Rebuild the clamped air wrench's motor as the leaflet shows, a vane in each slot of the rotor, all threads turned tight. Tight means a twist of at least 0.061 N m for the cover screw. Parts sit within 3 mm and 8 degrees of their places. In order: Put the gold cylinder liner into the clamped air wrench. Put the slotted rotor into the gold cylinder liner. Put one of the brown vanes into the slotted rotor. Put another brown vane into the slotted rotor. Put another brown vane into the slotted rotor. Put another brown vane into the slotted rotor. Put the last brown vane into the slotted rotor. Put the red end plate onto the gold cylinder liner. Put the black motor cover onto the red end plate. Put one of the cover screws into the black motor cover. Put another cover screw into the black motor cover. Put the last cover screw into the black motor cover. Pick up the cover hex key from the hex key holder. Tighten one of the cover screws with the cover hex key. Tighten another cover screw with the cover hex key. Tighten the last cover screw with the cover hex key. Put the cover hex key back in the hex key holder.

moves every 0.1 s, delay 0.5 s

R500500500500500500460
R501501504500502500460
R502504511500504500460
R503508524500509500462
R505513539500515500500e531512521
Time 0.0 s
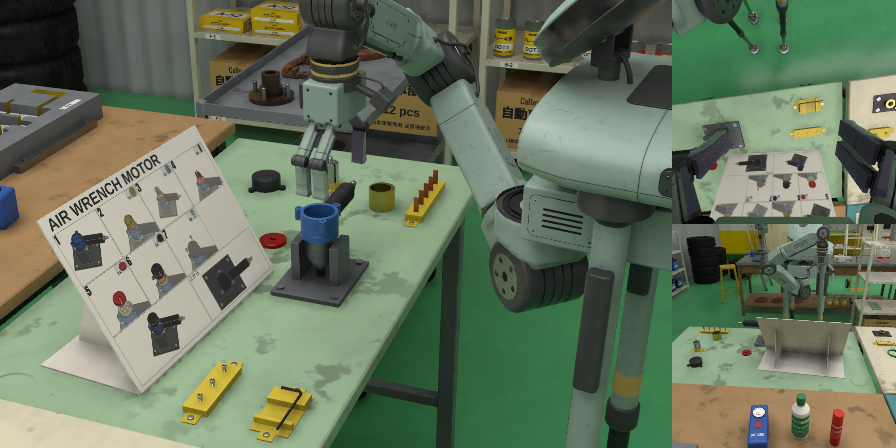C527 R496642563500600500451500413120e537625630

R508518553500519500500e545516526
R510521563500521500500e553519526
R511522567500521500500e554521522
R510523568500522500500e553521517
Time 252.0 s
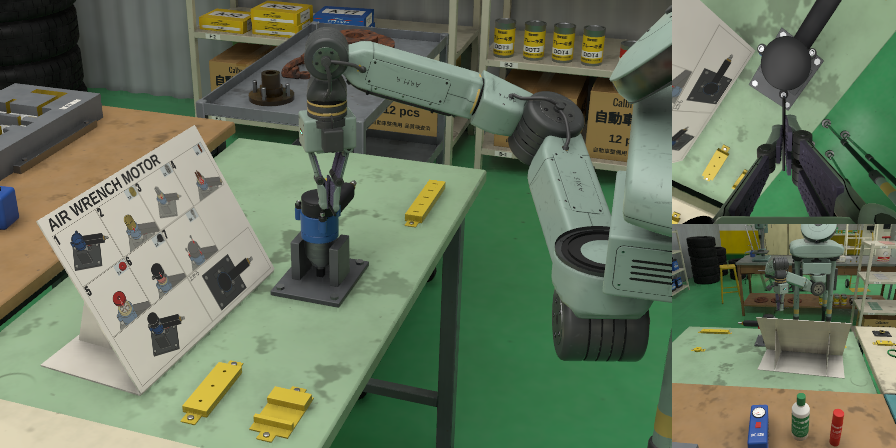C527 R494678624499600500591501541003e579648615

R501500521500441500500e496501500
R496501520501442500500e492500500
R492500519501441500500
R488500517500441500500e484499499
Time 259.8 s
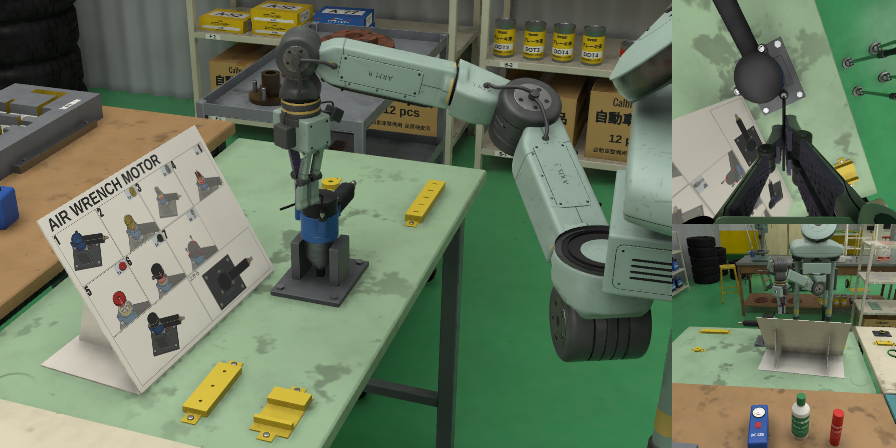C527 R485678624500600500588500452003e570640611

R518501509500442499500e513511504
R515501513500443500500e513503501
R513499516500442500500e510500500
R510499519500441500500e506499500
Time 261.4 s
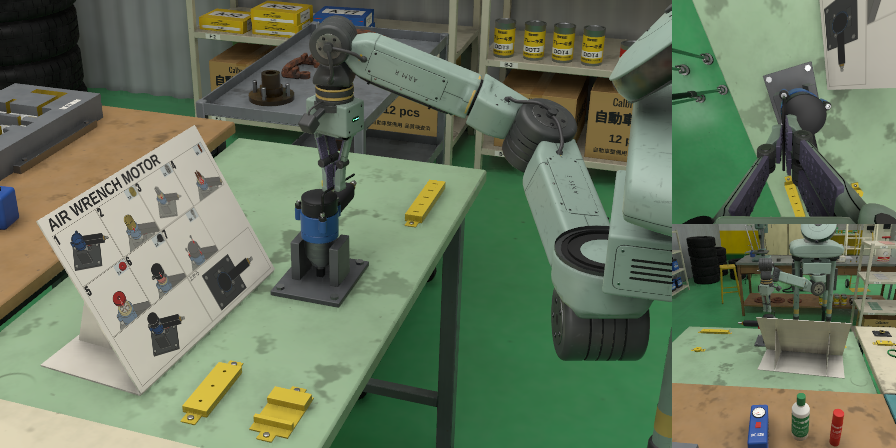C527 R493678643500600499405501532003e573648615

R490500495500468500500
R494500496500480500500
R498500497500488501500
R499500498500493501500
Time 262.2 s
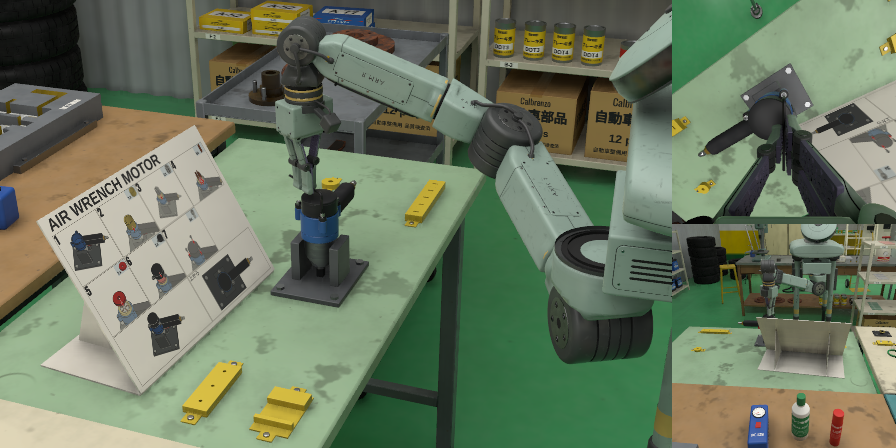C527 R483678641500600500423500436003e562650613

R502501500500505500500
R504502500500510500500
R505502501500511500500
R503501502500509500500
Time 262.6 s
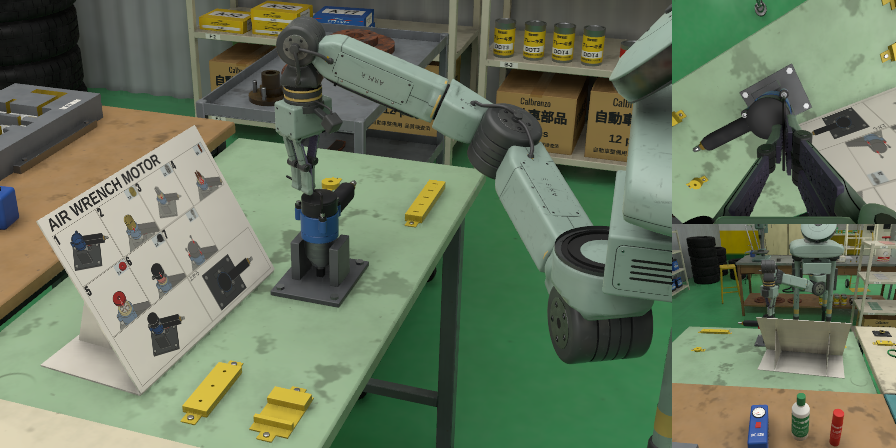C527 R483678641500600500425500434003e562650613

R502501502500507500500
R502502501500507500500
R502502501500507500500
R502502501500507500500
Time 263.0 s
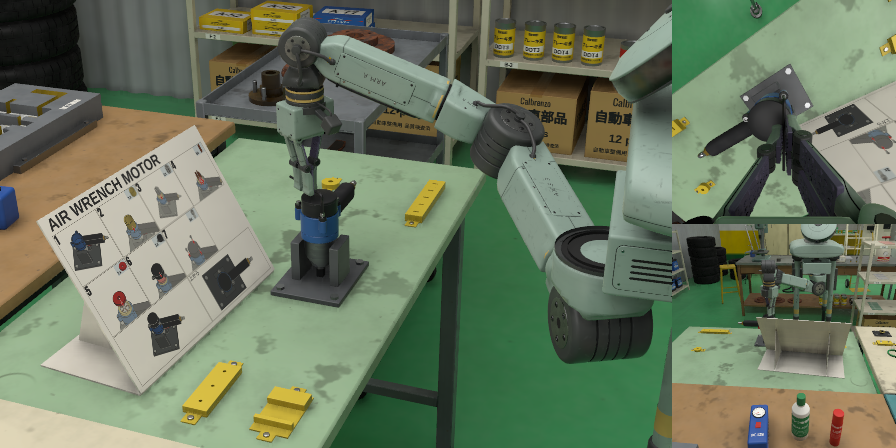C527 R484678641500600500418500442003e563650614

R502501501500505500500
R501501500500503500500
R501501500500502500500
hold
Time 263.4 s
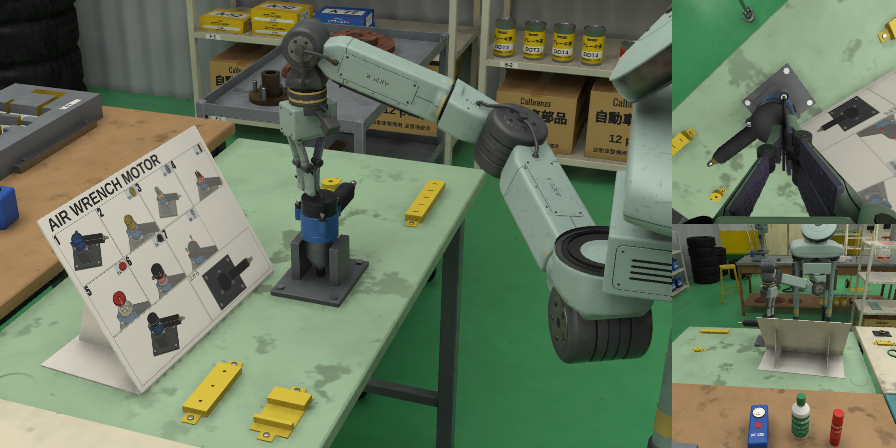C527 R485679642500600500413500451003e564650614

hold
R503501501500510500500
R507501502500522500500
R512501503500535500500
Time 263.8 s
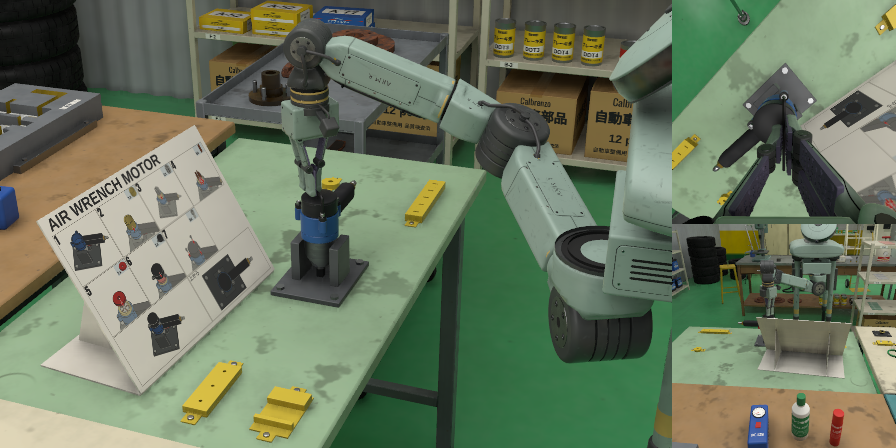C527 R485679642500600500410500456002e565650614

R516501501500546500500
R518501499499554499500
R519501495499558499500
R517501491500559499500
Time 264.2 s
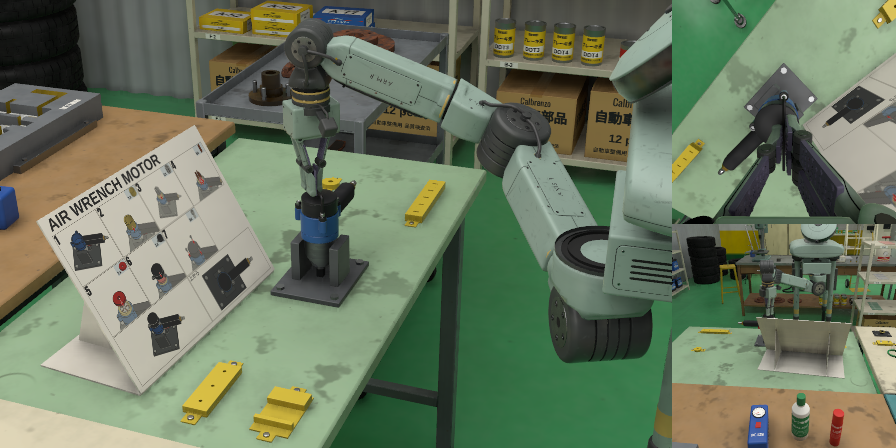C527 R487679643500600500403500475002e566650614

R515501487500559499500
R512501484499560499500
R508501482499559499500
R504501481499559499500
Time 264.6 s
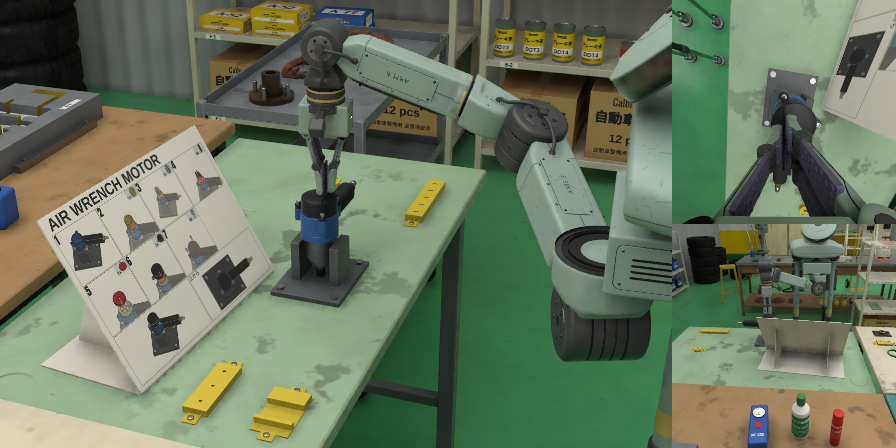C527 R495679642499600500413499550002e575648615

R501501480499559500500e506495498
R497501481499558500500e501500500
R492501481499560500500e496502501
R488500483499560499500e491496498
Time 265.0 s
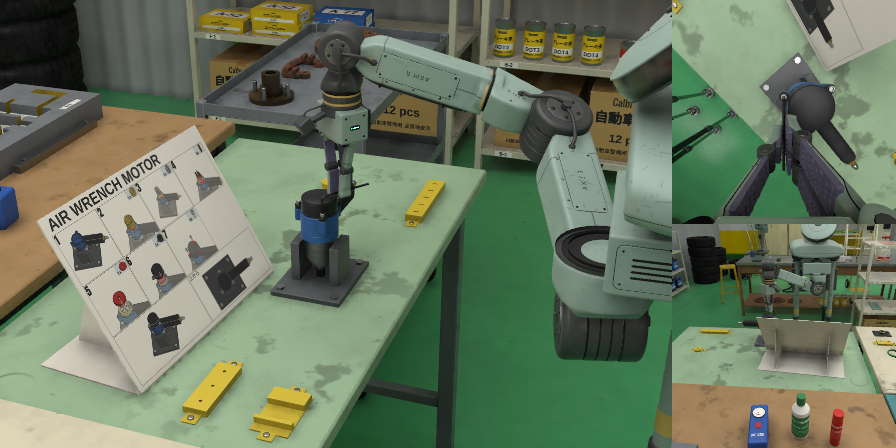C527 R499679635500600500480500598002e583644613

R485501486499560500500e487499500
R483501490499560500500e485499499
R481501494499560500500e484495497
R480501498499560500500e483489494
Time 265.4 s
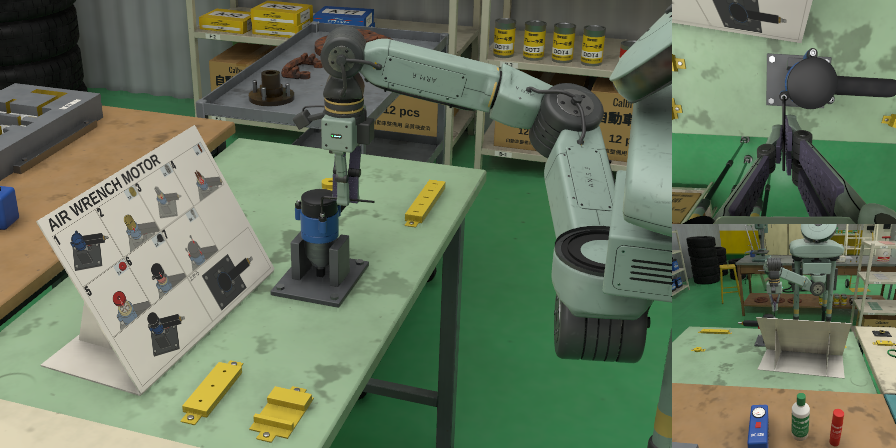C527 R498679628500600500551500586002e584642612

R480501502500560500500e481498498
R481501506500561501500e480501499
R483501510500560501500e483499497
R485501514500560501500e483503499
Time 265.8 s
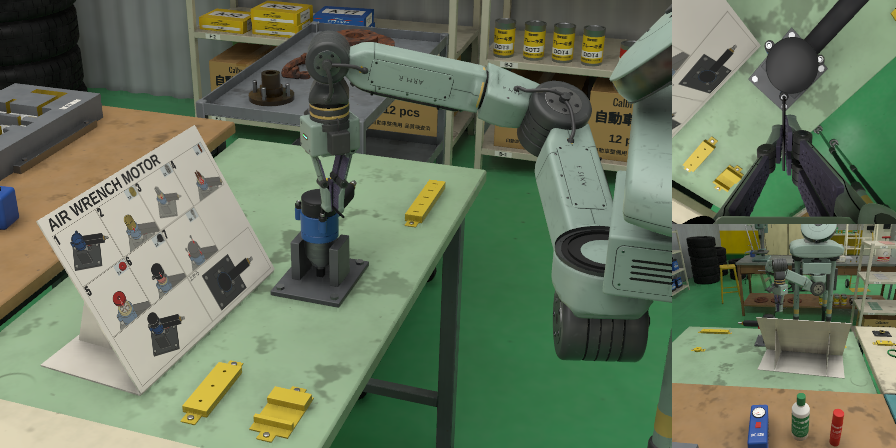C527 R492679624500600500598500518003e578640611

R488501517501559500500e485503499
R492501517501553500500
R496501515501545501500
R499501511501532501500
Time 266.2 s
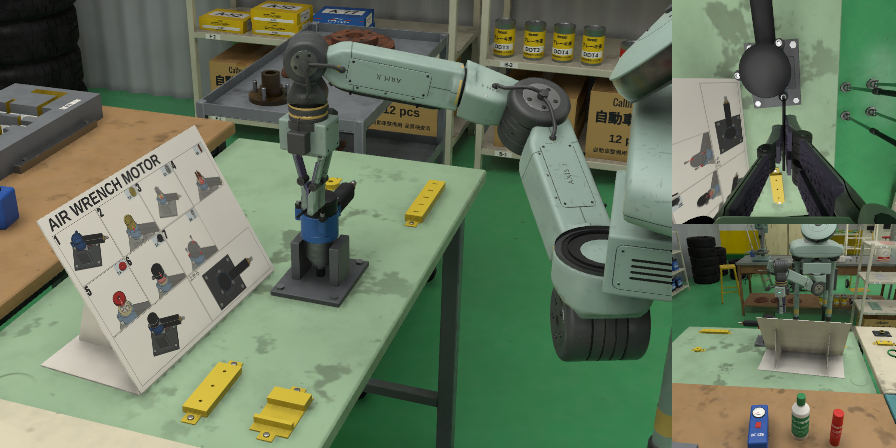C527 R483679626500600499571499430003e570638610

R500501508500522500500
R500501505500512500500
hold
hold
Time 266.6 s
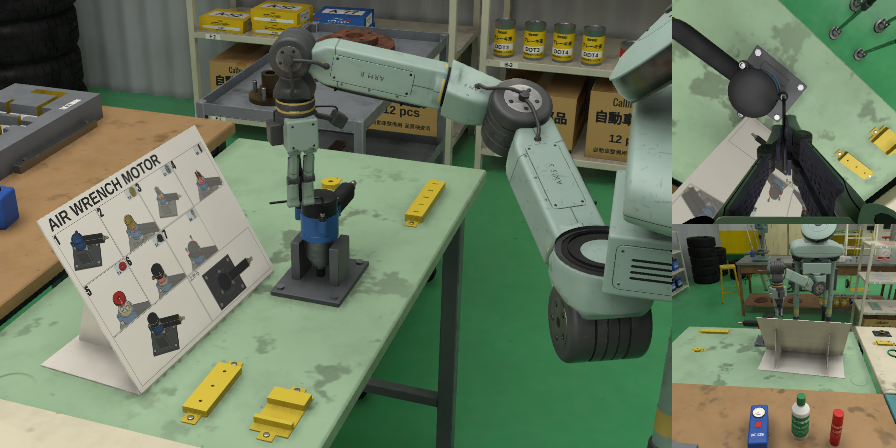C527 R480679632500600500515500401002e565638609

hold
R500500499500496500500
R500498497500491500500
R500497495501486500500
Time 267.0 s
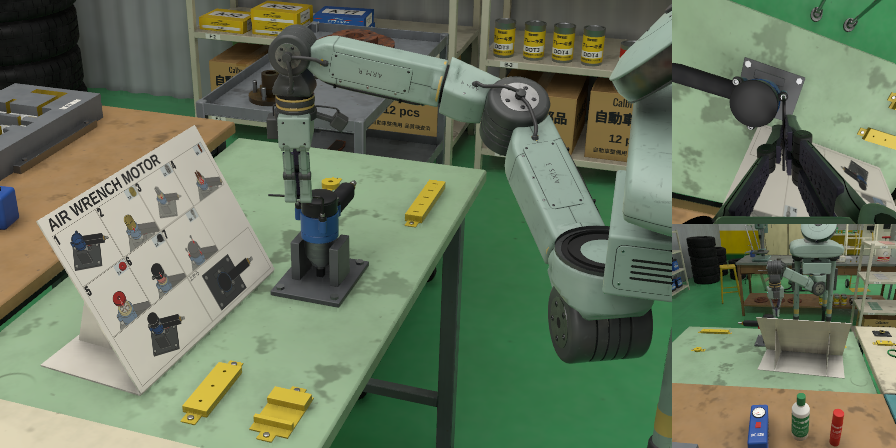C527 R480679634500600499493499400003e564638608

R501496494501482500500
R502497491500472500500
R503499487499460500500
R506500484499450500500
R510500483500445500500
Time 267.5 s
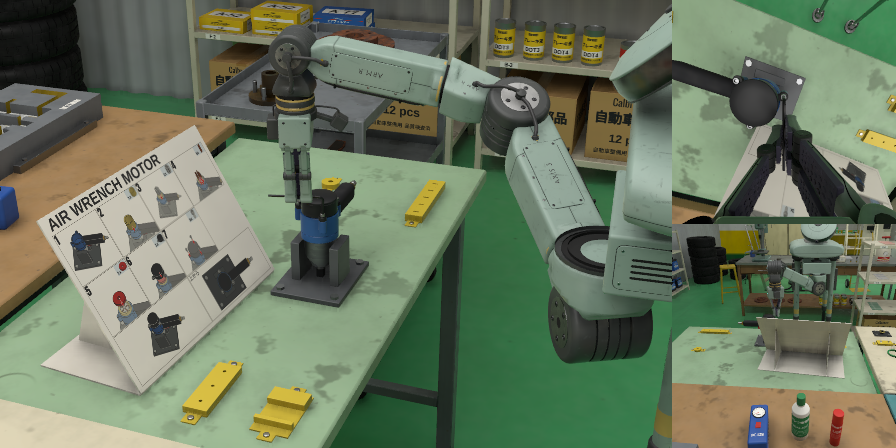C527 R480679633500600500504500400003e564638608

R514500486500443500500
R518500489500442500500
R520500493499442500500e517516509
R521500498499441500500
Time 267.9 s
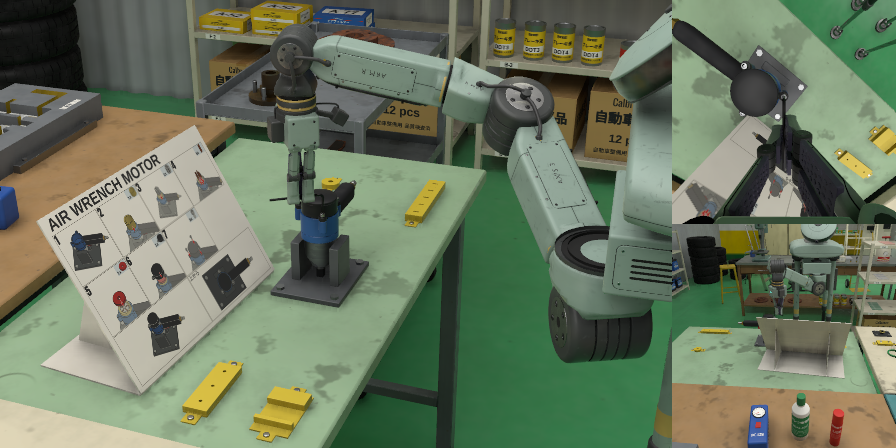C527 R481678629500600500545500411003e567639610

R520501502500441499500
R519500506500442499500
R518500509500442500500e515502502
R516501513500442500500e514502501
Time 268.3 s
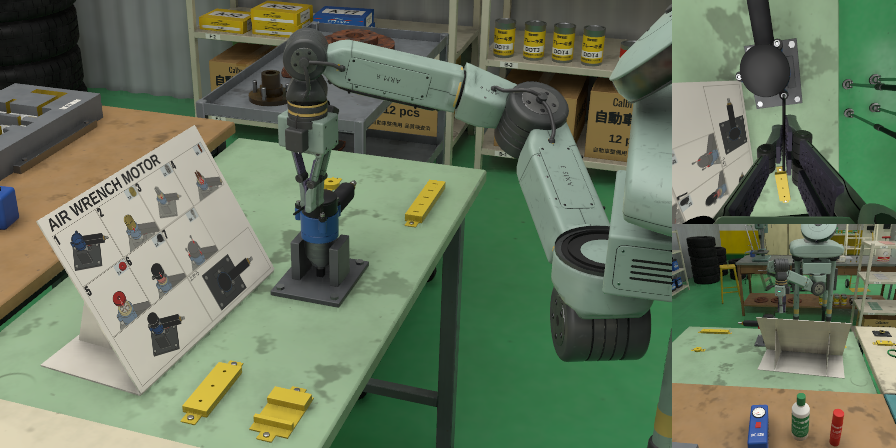C527 R487678623500600500595501470003e574643613

R513500516500441500500e511497499
R509501518500442500500e506500500
R505499521500441500500e501500500
R501500521500441500500e497501500
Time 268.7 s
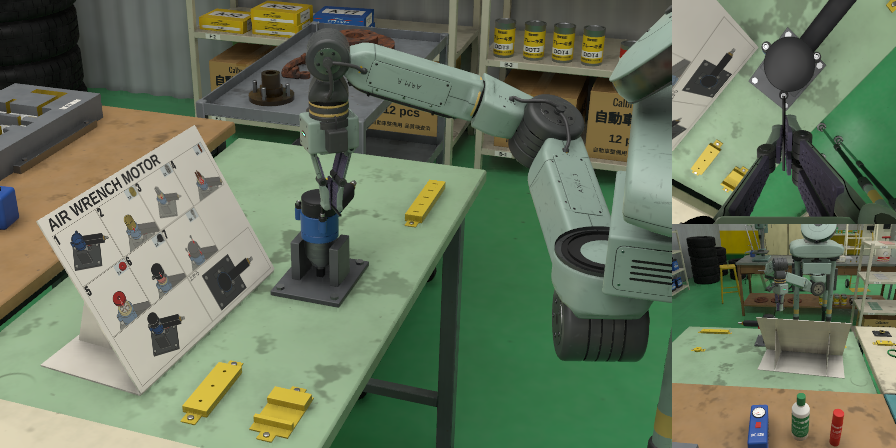C527 R496678625500600500581500559003e580648615

R496500520501441500500e491501500
R492500519501442500500e487504501
R489500517501442500500e485498499
R485500515500440500500e481497498
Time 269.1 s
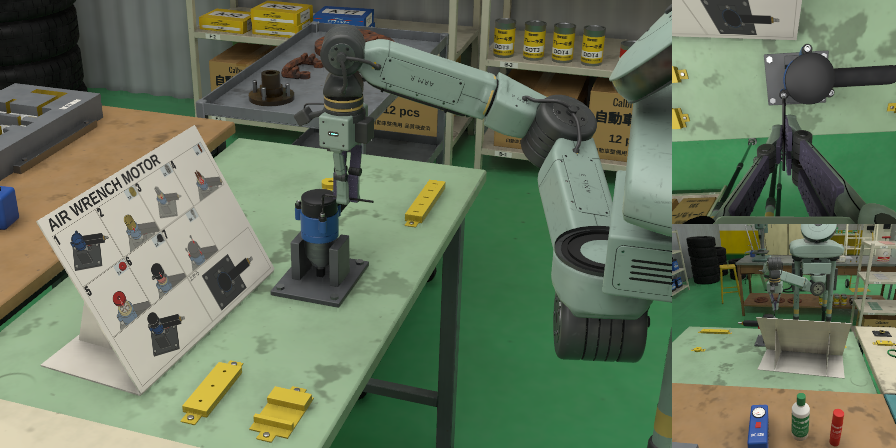C527 R500678631500600500521501598003e583648615

R483500511501440500500e479500498
R481500507501442501500
R481500504501443501500
R480500500500444500500
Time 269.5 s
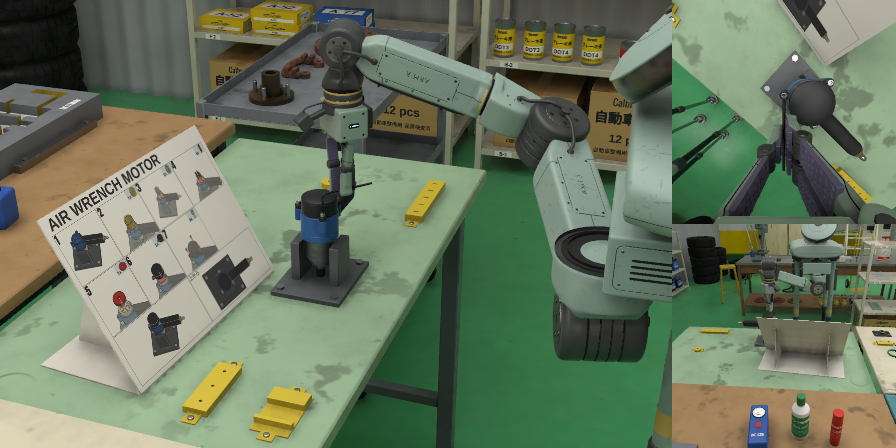C527 R498678640500600499443501582003e578648615

R482500496500449500500
R485501494500456500500
R490500494501469500500
R494500496501480500500
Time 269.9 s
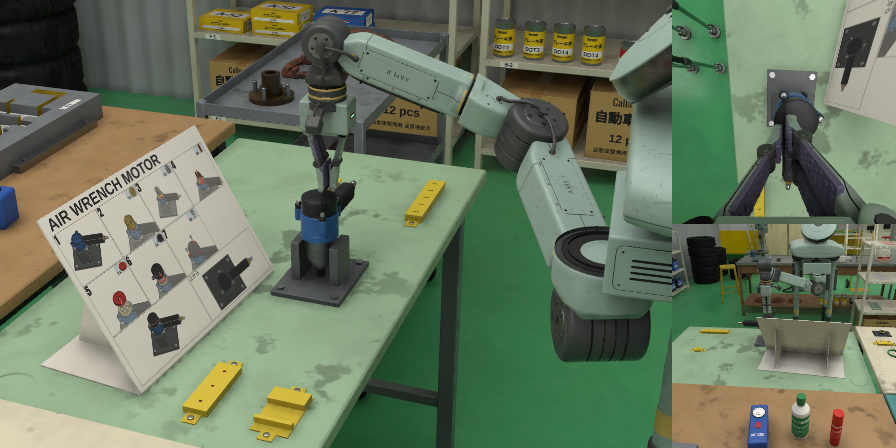C527 R491678644500600500401500512003e569649614

R497500498500488500500
R498500499499493500500
R499500499
hold
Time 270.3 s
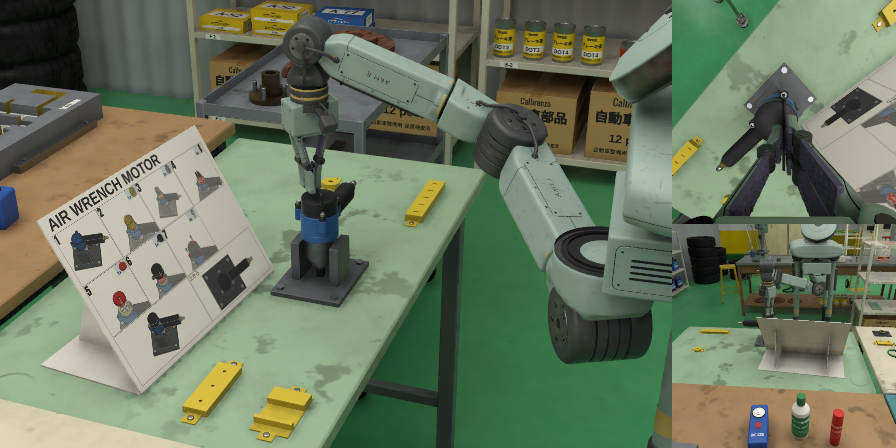C527 R484678642500600500415500447003e563651614

hold
hold
R502501500500505501500e506495500
R504501500500509501500e511491499
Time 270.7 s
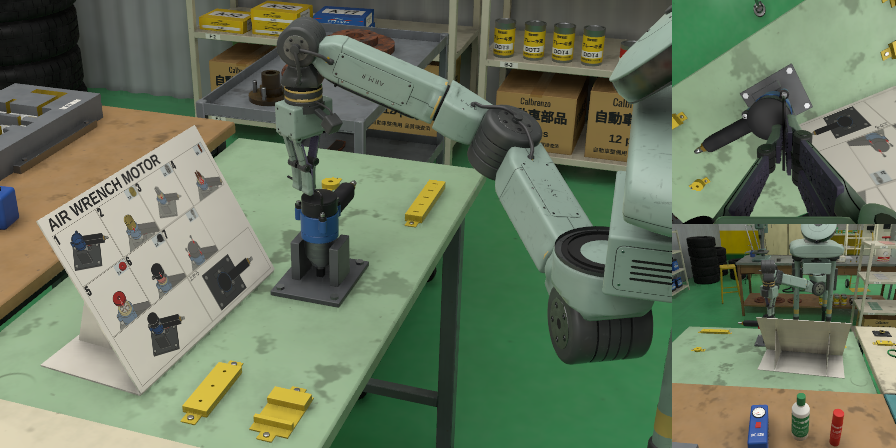C527 R483678641500600500425500434003e561651613

R505501501500510501500e509493500
R503501501500509500500e505497500
R502502502500508500500
R502502501500507500500
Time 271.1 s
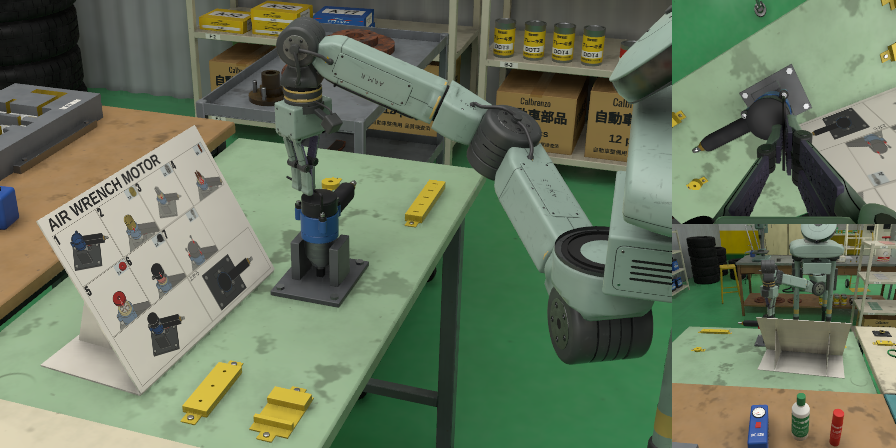C527 R483679641500600500423500436003e562650613

R502503501500507500500
R502502501500507500500
R502502501499505500500
R501501500500504500500
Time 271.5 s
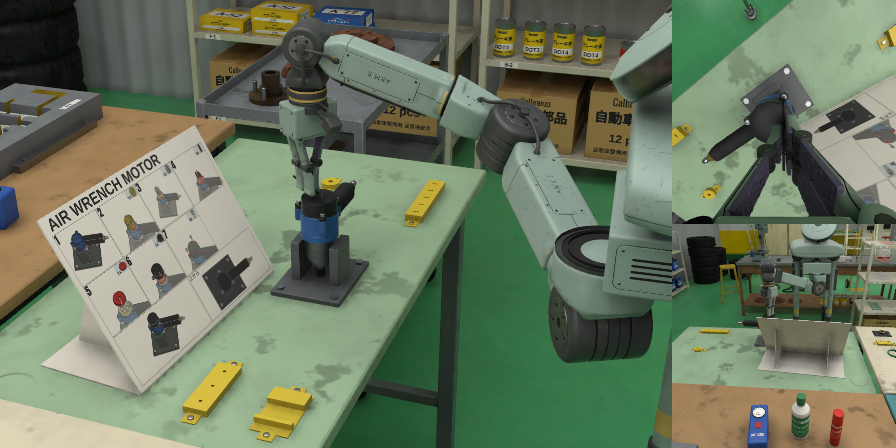C527 R484679642499600500415499447002e565648613

R501501500
hold
hold
R503501501500509500500
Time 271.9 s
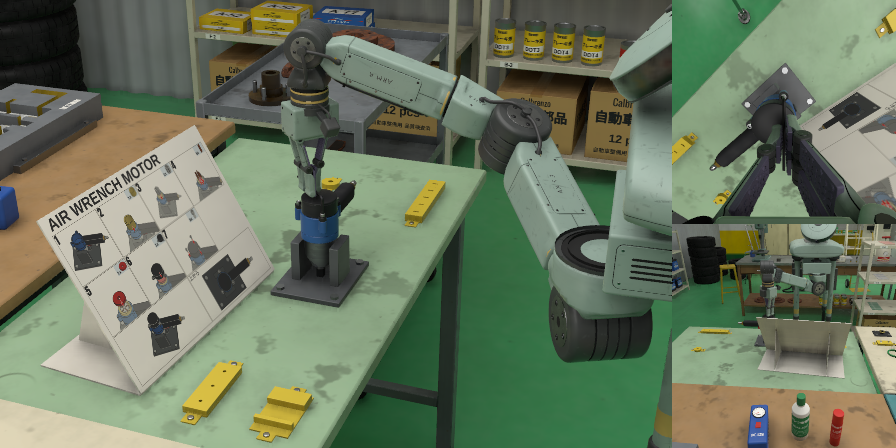C527 R485679642499600500411499455002e566648614

R507501502500521500500
R512501503500535500500
R515501502499544500500
R517501499499551500500
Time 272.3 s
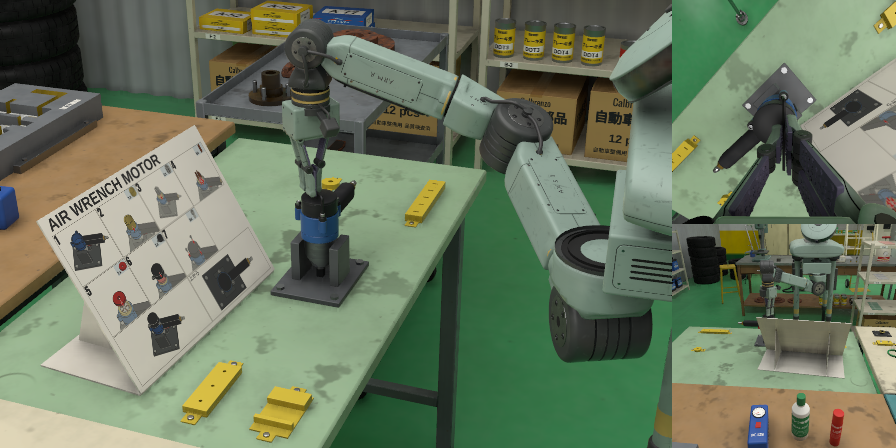C527 R485679642499600500410499456002e566648614

R518501495500555499500
R517501491500557499500
R515501488499558499500
R513501485499558500500
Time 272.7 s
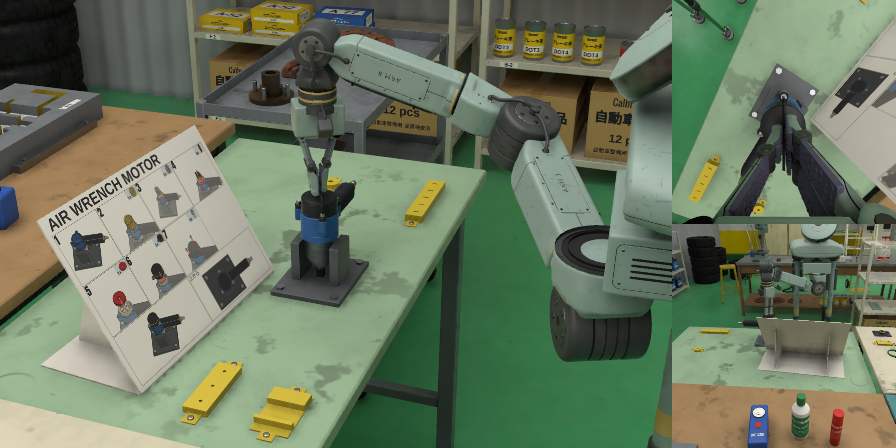C527 R490679643498600500400498499002e571647614

R509501483499558499500e513495497
R505501481499558499500e508502500
R501501481499557499500e503502501
R498501481499557500500e499503502
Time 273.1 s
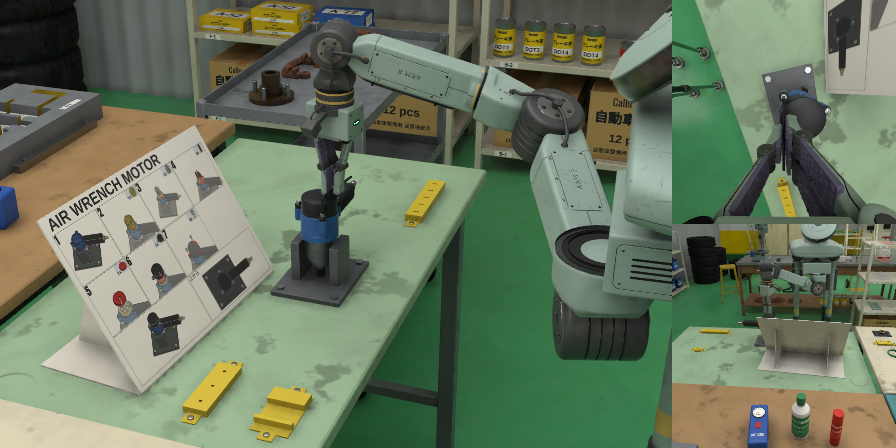C527 R497679640499600501430498572003e580643613

R494501482499559500500e496501501
R490501483499559500500e492498499
R487501485499559500500e487500500
R484501489499558500500e486498499
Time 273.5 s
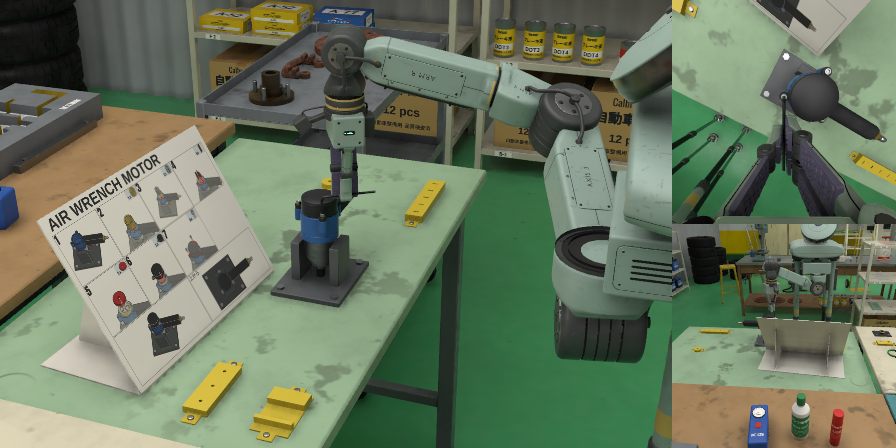C527 R500679633500600501504499600002e585642612

R482501492499559500500
R481501496499559500500e483489494
R480501500500559500500e481499498
R481501504500558501500e481501499
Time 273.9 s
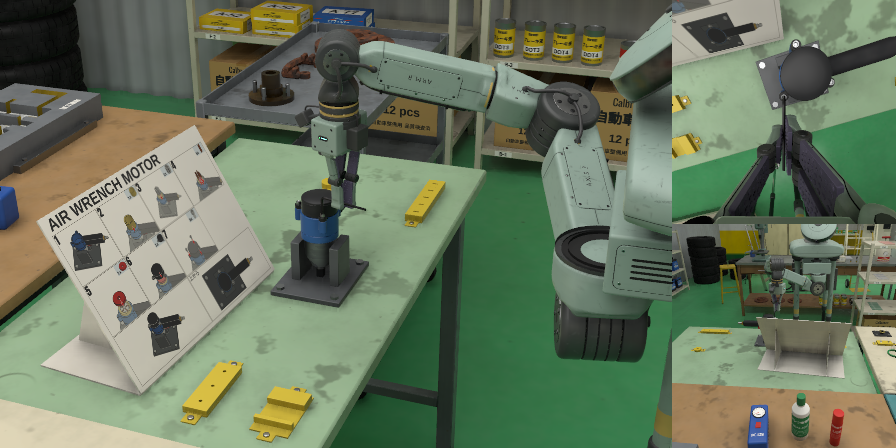C527 R496680626500600501576499564002e582641612

R482501508500557501500e483498497
R485501510500552501500e485503499
R489501510500542501500e489505501
R493501508500530501500e494503500
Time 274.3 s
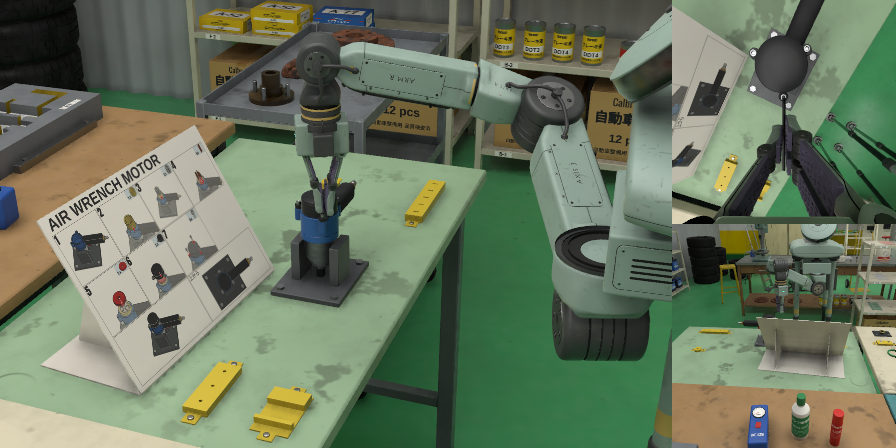C527 R488679624501600500599499487002e575639611

R496501506500521501500
R498501504500512501500
hold
hold
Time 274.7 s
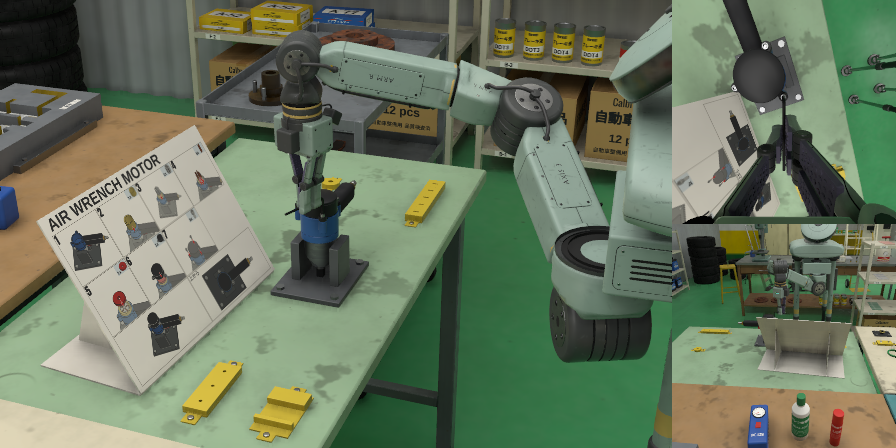C527 R482680627501600500567499425003e568639610

R499501504499510501500
R498501507499520501500
R497501510500531501500
R497501512500536501500
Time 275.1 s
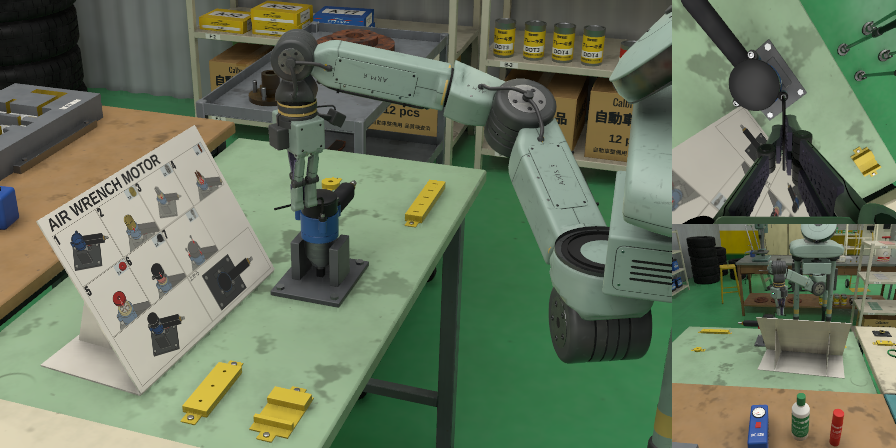C527 R481680628501600500551499414003e566639609

R499501511500532501500
R500501508500523501500
R501501505500513501500
hold
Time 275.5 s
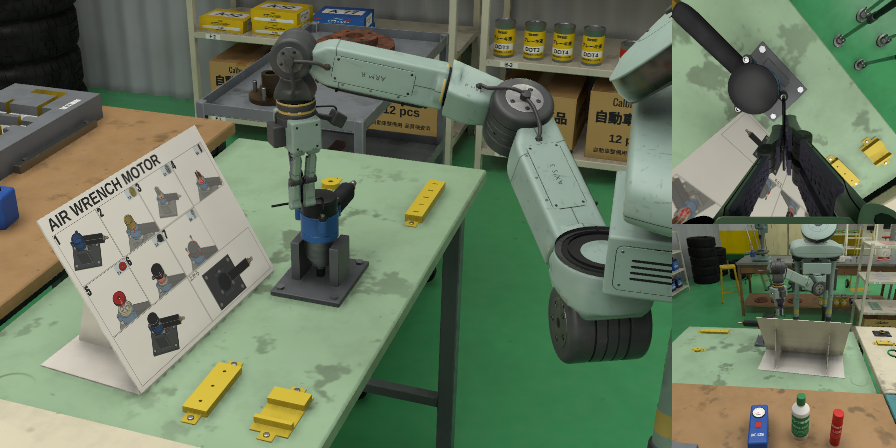C527 R480680630501600499530499404003e565638609

hold
hold
R501500499500495501500
R501500497500489501500
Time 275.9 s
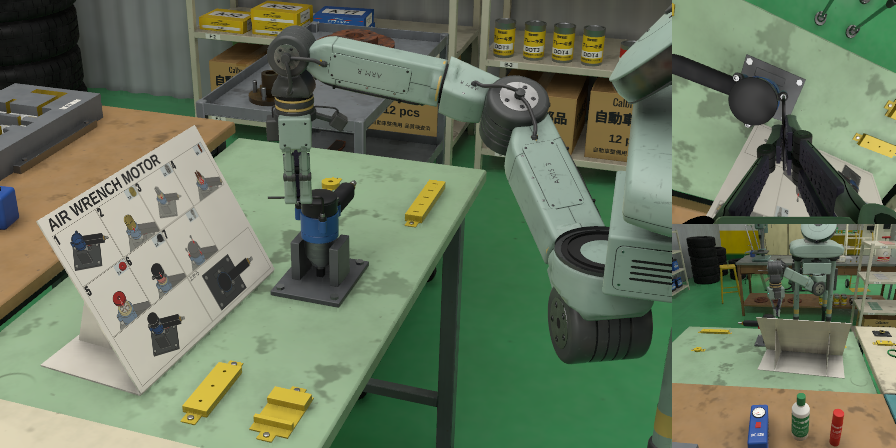C527 R480680633501600499498499400003e564637608

R501498496500489501500
R501497497500492500500
R501494498500494500500
R501491498500495500500
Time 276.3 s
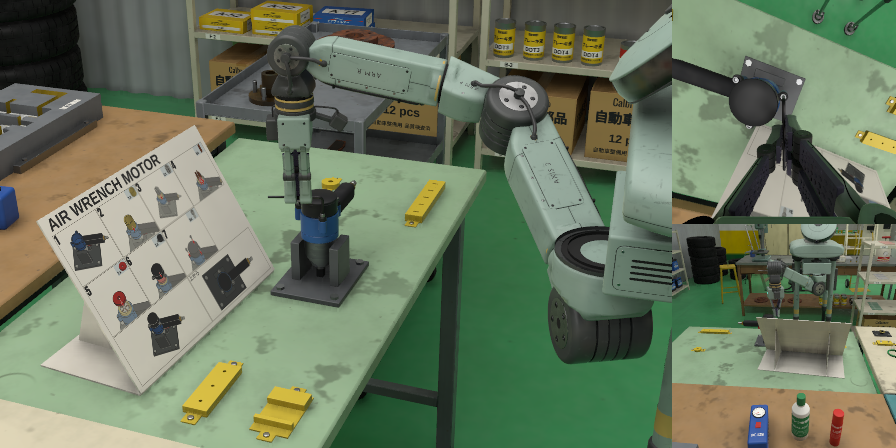C527 R480680633501600499500499400003e564637608

R500487499
R499486499
R499486495500498500500
R500489487500495501500
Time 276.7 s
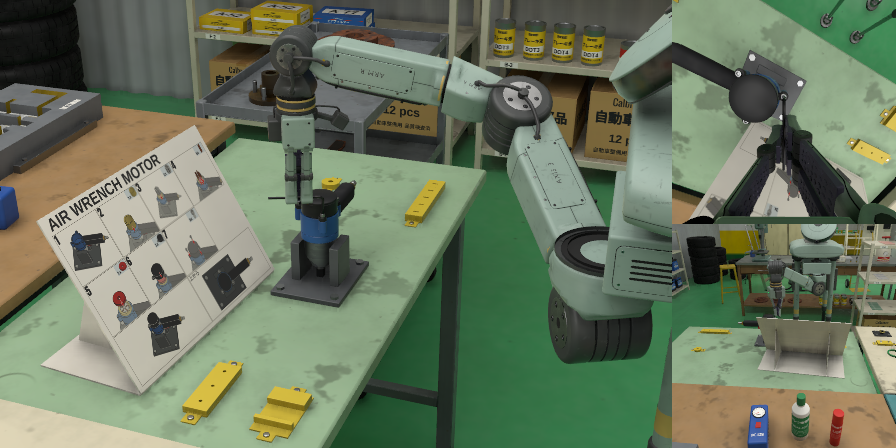C527 R480679632500600499512499401002e565637608

R500497472501489504500
R499506458501483507500e526504507
R499515447501478509500e527519515
R499520440501475510500e525524516
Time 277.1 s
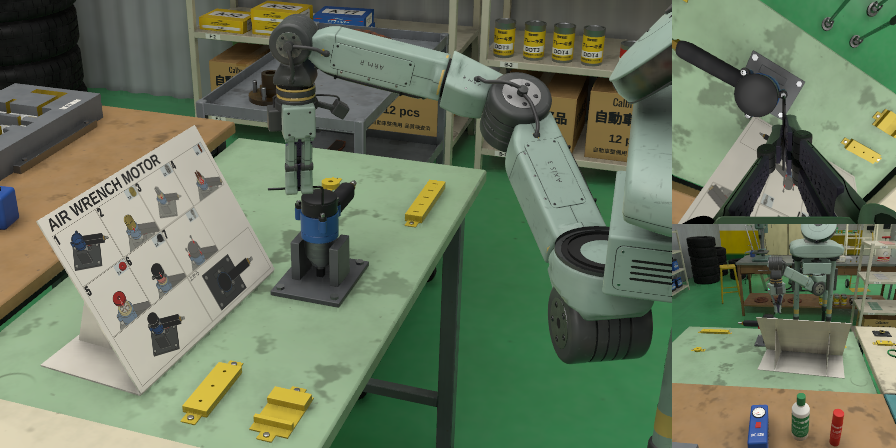C527 R480673631499600499517499401002e564635607

R499523436503473511500e521520512
R499524435504473511500e516517509
R499525436505473511500e510517508
R498527436505473511500
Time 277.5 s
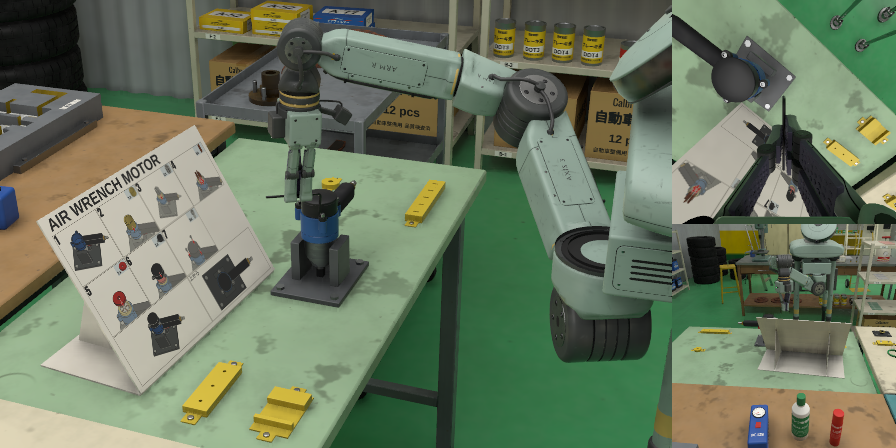C527 R480675616491600500537504407003e572637609

R498527436507474511500
R498528436508474511500
R499528436509474511500
R498529438509475510500e479508502
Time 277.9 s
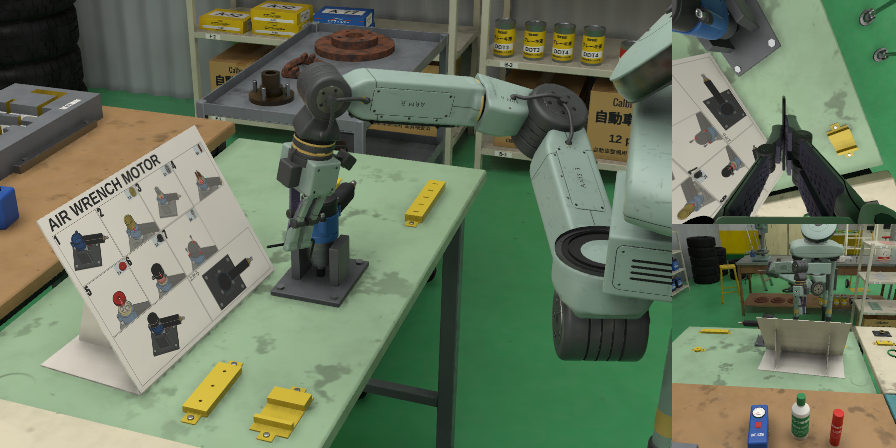C527 R479685590476597501567517428003e579644613

R498528445509477509500e475506500
R499528452509480508500e474503498
R500526466507487506500e478504499
R500524478504493504500e479513501
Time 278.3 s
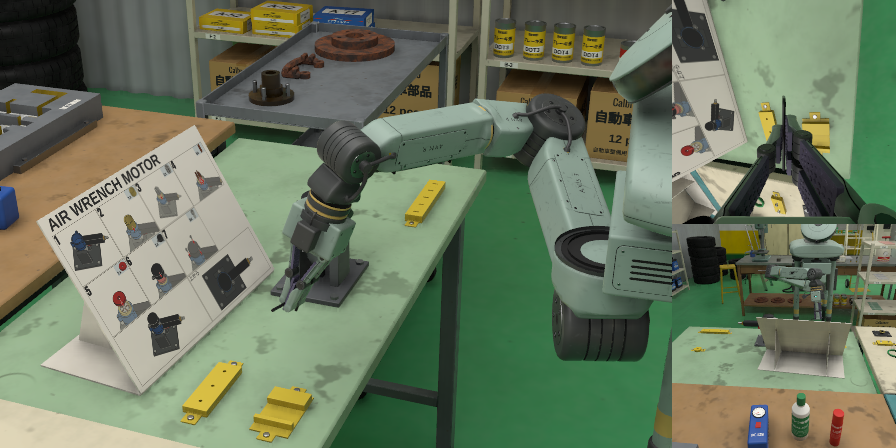C527 R479697560460591501585538463003e577647615

R499519490501497502500e487520505
R499514497e493519505
R500508500e496513503
hold
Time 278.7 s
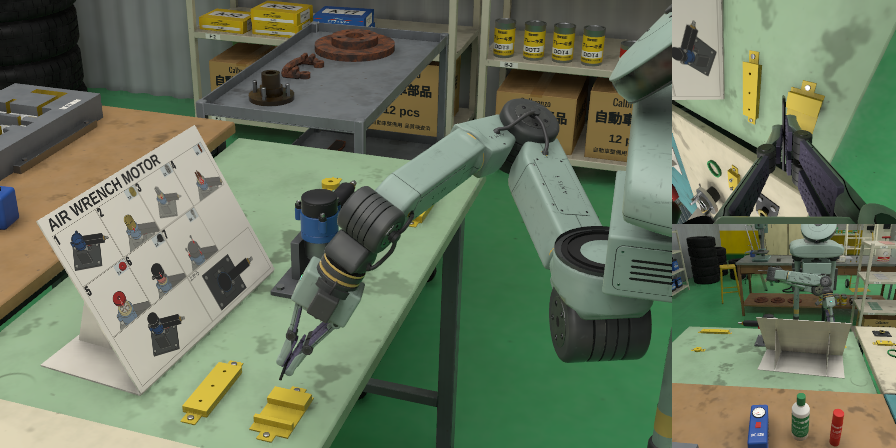C527 R478707544451587500586549488003e566649614

R500500500
hold
hold
hold
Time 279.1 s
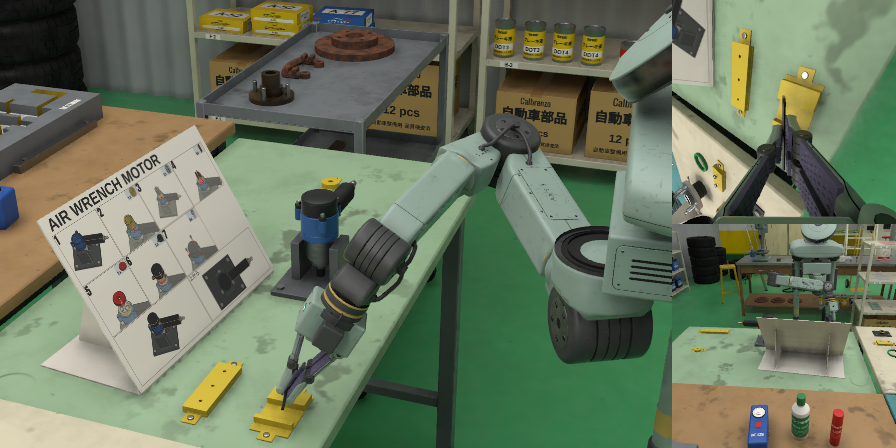C527 R478713542449586500586550490003e562656615

hold
R500501500
R501502500500501500500
R501503500500502499500
R501503500500503497500
R502503499499504493500
R504503498498507488500
R505505498496509484500
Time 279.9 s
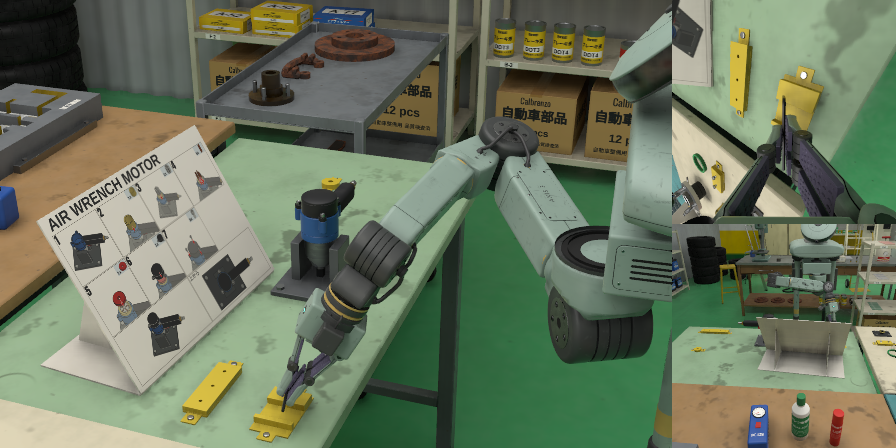C527 R478714542450586500586550490003e562656615

R505507497495510481500
R504509498495510482500
R503508499495509483500
R503507501495507486500
